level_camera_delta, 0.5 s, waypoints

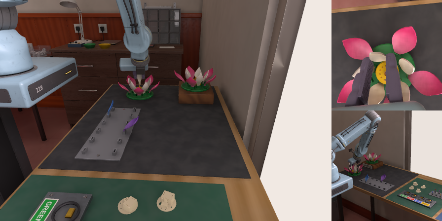R -98 249 833, -4 82 57, 100 0 7, 21. Camera 324, 0 44 90, 100 0 0

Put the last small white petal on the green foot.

R500510502500500500490
